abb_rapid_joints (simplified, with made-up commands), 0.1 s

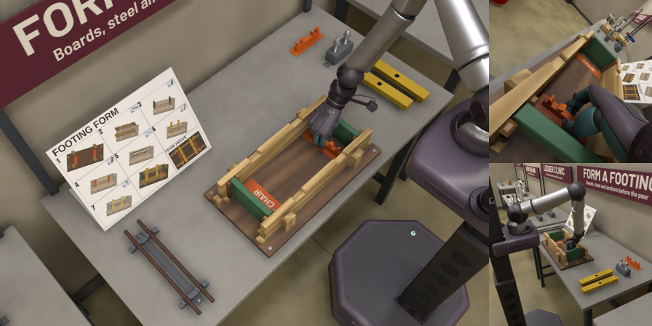R joints 25 72 27 103 21 20 -129, 420 96 864, 0 -4 -100, -9 99 -4, 9, tips 16 34 124, 24 59 125, 6 57 125, -10 43 56, -22 42 51. Torso joints 870. Base. Camera -44 867 2154, 38 -35 -85, -69 -72 -1
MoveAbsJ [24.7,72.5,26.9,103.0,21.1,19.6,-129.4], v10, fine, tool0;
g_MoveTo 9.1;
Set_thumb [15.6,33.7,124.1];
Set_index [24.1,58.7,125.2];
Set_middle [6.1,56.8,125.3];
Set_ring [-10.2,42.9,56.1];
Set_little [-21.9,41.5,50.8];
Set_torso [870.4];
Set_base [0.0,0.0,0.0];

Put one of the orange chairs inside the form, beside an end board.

MoveAbsJ [24.8,72.5,26.9,103.1,21.1,19.5,-129.5], v10, fine, tool0;
g_MoveTo 7.9;
Set_thumb [15.6,32.5,124.2];
Set_index [24.2,59.7,125.2];
Set_middle [6.2,57.9,125.3];
Set_ring [-10.6,42.3,55.8];
Set_little [-21.5,41.5,50.7];
Set_base [0.2,0.1,0.0];
